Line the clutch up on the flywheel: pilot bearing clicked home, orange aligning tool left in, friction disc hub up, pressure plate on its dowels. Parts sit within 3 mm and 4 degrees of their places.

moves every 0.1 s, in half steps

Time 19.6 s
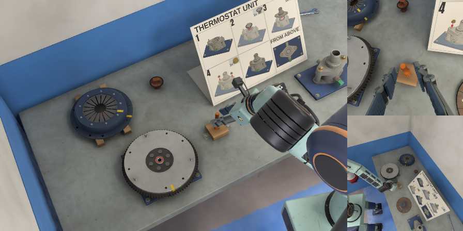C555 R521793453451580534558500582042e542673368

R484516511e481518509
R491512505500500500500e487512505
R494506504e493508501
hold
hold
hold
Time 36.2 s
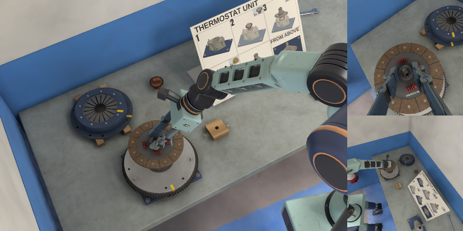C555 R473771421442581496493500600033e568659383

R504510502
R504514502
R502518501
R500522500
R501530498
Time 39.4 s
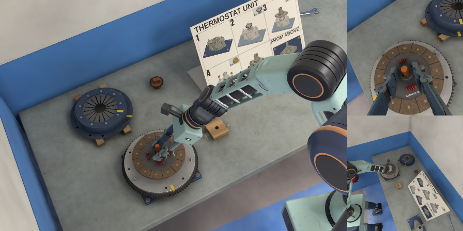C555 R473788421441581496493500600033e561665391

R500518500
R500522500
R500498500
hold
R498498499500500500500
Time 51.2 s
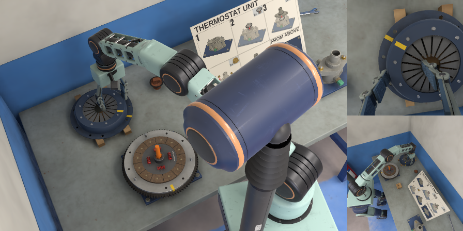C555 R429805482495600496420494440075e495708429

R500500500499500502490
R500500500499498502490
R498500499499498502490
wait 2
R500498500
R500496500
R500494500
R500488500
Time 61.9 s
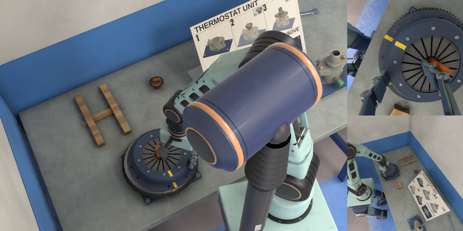C555 R488794416494600502405493531075e536653386

R500498500
hold
R498508499500500500510
R498508499500500500504
hold
hold
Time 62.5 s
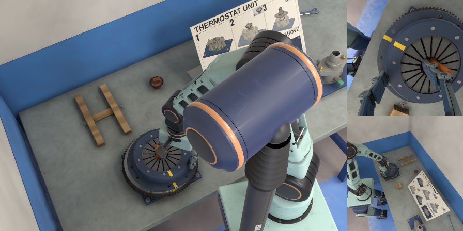C555 R487794416494600502405494531079e535653387

hold
R503496499
R503486499
R503476499
R503472499501500503500
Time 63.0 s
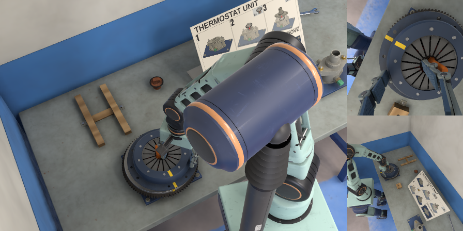C555 R488791416493600502405493531079e538653385

R508478497501500507500
R512486497504500511500
R515492496504498515500
R515496496504498515477
R511500496504500511500
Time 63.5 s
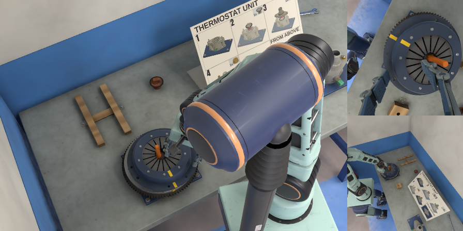C555 R491788414481598506407481530071e549650381

R503502497502500505500
hold
R497500501
R495500502
R492500503
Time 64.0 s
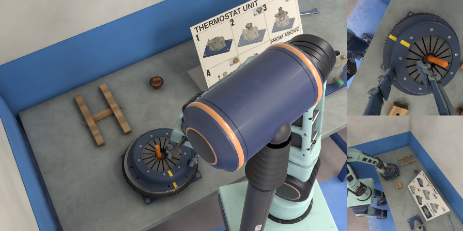C555 R491788414480598506407479530056e549650380

R492500503
R490500502
R488500503
R485500504
R487498505
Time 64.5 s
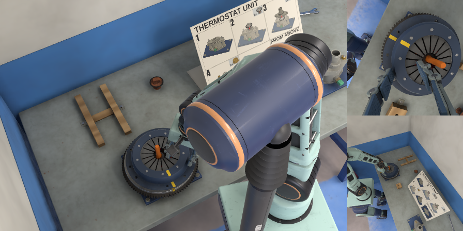C555 R489788415481598506407480530057e548650381

R488498503
R488500503
R490500502
R493500501
R496500500
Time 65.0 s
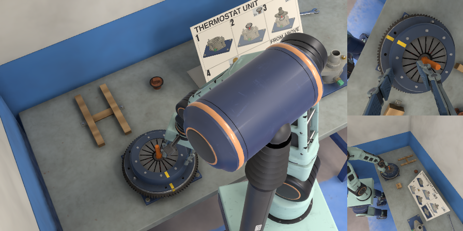C555 R487788416480598507407479530056e546651382

R497500501
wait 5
R500502500
hold
hold
hold
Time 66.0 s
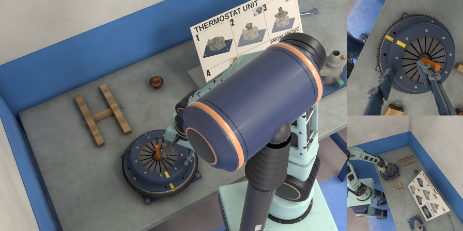C555 R486788416480598507407479530056e546651382

R503492499
R504484500
R510470498
R512454497
R515436496
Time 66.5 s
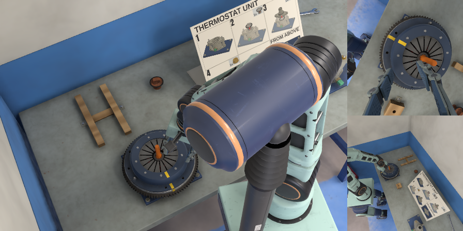C555 R488782415480598507407479530056e554650378

R515422496500500500540
R513414495500500500540
R508414497498500499540
R505424498498500499532
R503442499
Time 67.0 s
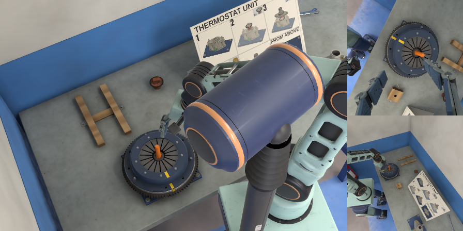C555 R491759414479598507407478530095e572651368

R500462500
R497476501
hold
R500496500
hold
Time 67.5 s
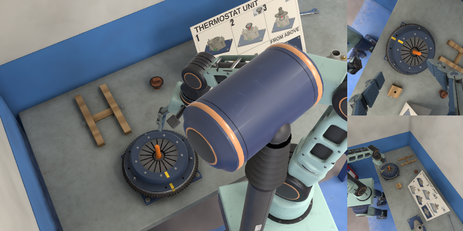C555 R491753414480598506407479530100e574651367

R500500500
hold
hold
hold
hold
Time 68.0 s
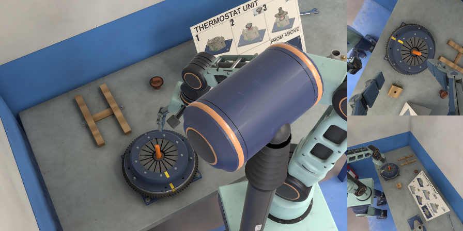C555 R491753414480598506407479530100e574651367

hold
hold
hold
hold
hold
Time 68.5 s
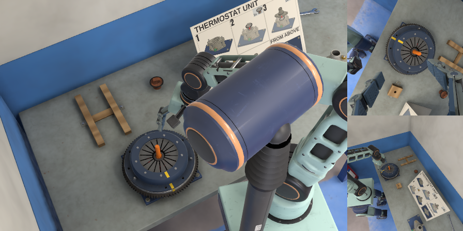C555 R491753414480598506407479530100e574651367

done
